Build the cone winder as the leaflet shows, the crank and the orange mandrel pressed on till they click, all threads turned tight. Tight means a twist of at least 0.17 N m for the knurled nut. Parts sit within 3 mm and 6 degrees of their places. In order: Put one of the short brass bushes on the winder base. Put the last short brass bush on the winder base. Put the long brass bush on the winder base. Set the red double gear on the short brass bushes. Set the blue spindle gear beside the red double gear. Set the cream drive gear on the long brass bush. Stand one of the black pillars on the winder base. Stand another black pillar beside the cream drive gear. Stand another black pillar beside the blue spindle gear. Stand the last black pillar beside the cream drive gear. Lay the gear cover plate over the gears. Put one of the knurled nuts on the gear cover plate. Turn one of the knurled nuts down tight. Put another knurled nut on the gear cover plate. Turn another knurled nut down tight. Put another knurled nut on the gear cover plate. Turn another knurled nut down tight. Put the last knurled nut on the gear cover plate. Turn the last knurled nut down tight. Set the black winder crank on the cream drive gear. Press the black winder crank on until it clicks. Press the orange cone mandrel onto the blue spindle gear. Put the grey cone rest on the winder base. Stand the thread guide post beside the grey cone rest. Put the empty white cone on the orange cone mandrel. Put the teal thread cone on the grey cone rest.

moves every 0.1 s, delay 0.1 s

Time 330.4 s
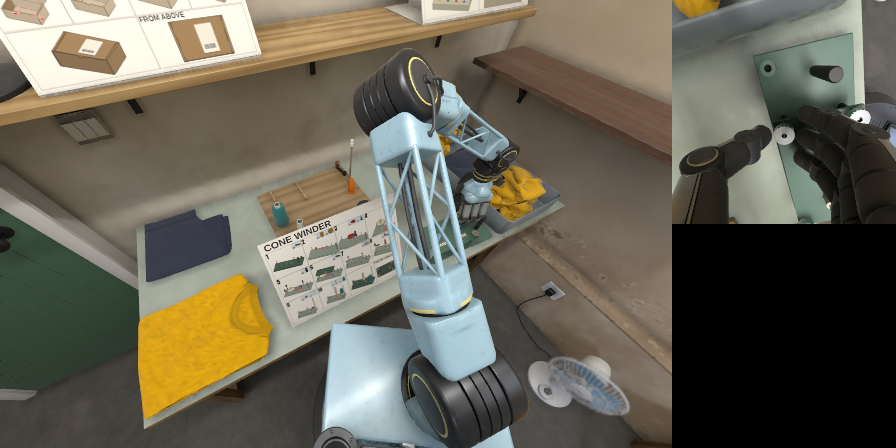C555 R622684393500600498524498403029t500473676i530524678m500525679r470524678e531556352

R499499499500452500500m500499499e516480488
R499498499501452500500
R500498499501452501500
R501498499500451500500e520482488
R500499499500451500500
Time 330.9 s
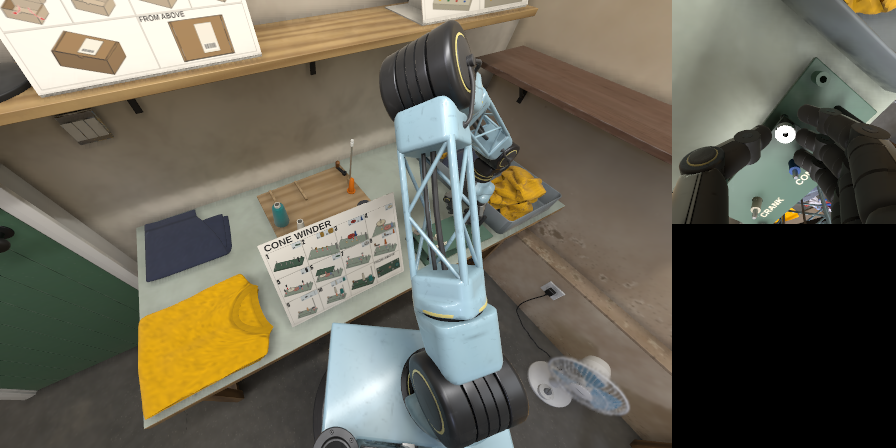C555 R622684393501600499589499455028t500473676i530524678m500524678r470524678e541545346

R498499500500451500500
R501498499500451501500e523484487
R501498499500450501500
R500500500500450501500
R501499500501451500500
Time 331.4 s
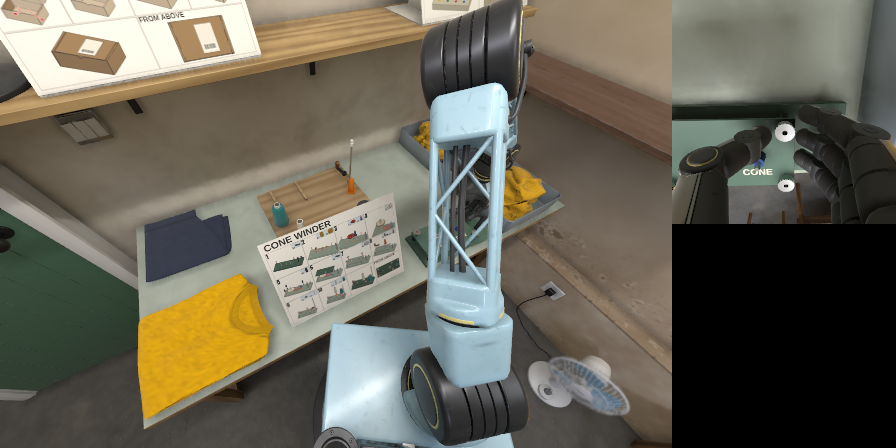C555 R622683392501600500591499542028t500473676i530524678m500524678r470524678e552537339

R501500500501451500500e523489489
R500500499500450501500
R500500500500449501500
R501500500500449500500
R501499499501448500500
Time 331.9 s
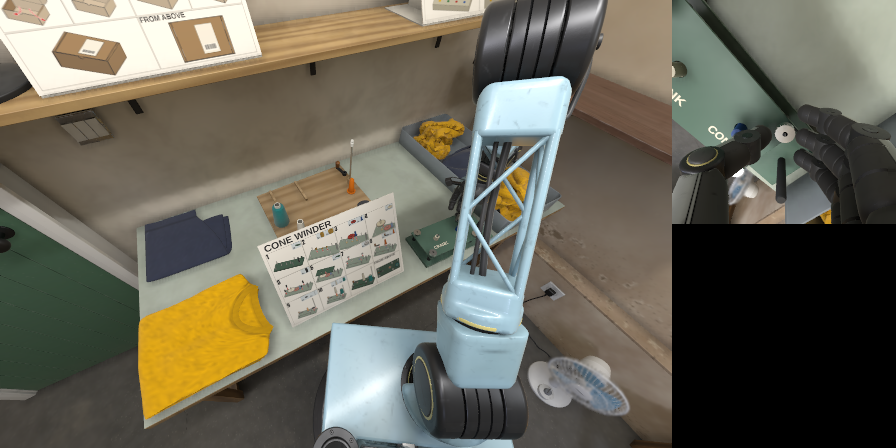C555 R622684392500600501523499597028t500473676i530524678m500524678r470524678e565532333

R500500500501448501500e523495490
R501501500500448501500
R500501501500448500500
R501501500500449500500
R501501500500449501500
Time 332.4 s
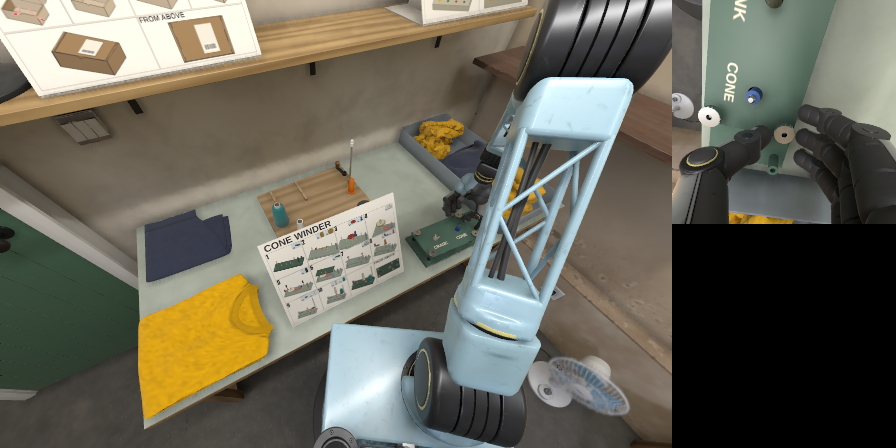C555 R622684392499600501434498575028t500473676i530524678m500524678r470524678e577529328

R500502501500448501500
R500501501501448501500
R501501500501448500500e519501493
R500501500501447500500
R499502501500446500500t500504500i500496500m500497500r500496500
